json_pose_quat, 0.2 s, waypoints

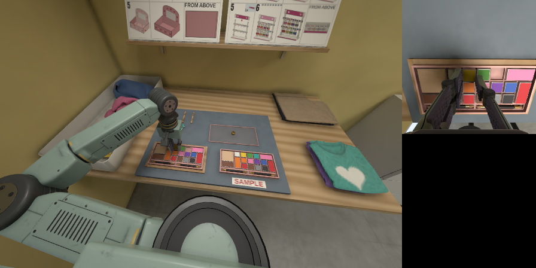R 561 167 848, 0 -1 -100, 1 -100 1, 23. Base. Camera 233 10 1344, 64 8 -76, 13 -99 0
{"arm": {"position": [0.561, 0.167, 0.848], "rotation": [0.005, 1.000, 0.006, 0.002], "gripper": 0.023}, "base": [0.000, 0.000, 0.000]}

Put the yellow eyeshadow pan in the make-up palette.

{"arm": {"position": [0.562, 0.167, 0.848], "gripper": 0.038}}
